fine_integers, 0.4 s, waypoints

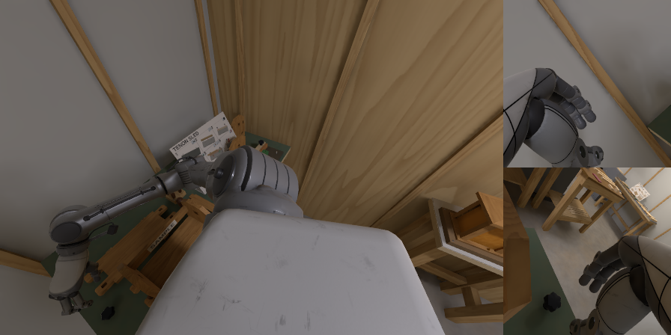R 563 -91 960, 8 14 -99, -26 96 12, 45, tips 14 20 134, 26 81 136, 7 81 136, -11 44 71. L 693 118 1202, 33 -23 -91, -75 52 -41, 32, tips 15 -27 134, 25 -75 135, 7 -74 135, -11 -75 131. Base. Head -81 46. Camera 69 -80 1590, 10 -69 -72, -99 -16 0
56291,-9086,95972,-3867,30139,2018,4482,1362,2035,13395,2589,8140,13570,656,8135,13561,-1051,4359,7086,69269,11840,120206,-13423,25668,-5415,3165,1462,-2667,13426,2464,-7476,13514,685,-7429,13499,-1142,-7518,13110,0,0,0,-14151,8002

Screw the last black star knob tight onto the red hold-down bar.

55179,-3962,90717,-11574,29213,35,4646,1377,2025,13397,2590,8225,13570,657,8218,13560,-1032,4343,7030,69263,11974,120198,-13417,25674,-5433,3161,1486,-2717,13430,2464,-7478,13512,686,-7431,13500,-1141,-7521,13107,-5,-3,-2,-14130,8004
